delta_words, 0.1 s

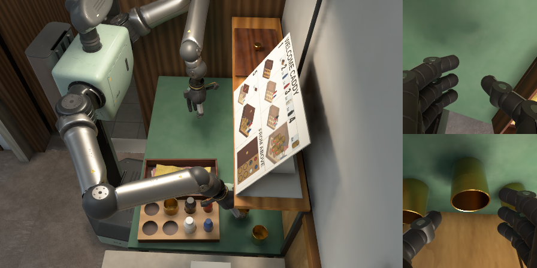R 137 1164 589, 49 86 13, -24 -2 97, 65, tips 0 -42 145, 23 40 147, 0 40 147, -23 41 147. L -20 1092 990, 0 100 0, 31 0 -95, 26, tips 0 22 145, 23 -21 147, 0 -21 147, -23 -21 146. Base. Camera 2065, 0 78 62, 100 0 0

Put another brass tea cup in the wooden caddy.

R right 4 down 10 away 1 tipaway 0 open 1t500500500i500500500m500500500r500500500 L right 0 tipaway 0 open 1t500500500i500500500m500500500r500500500 B500500500
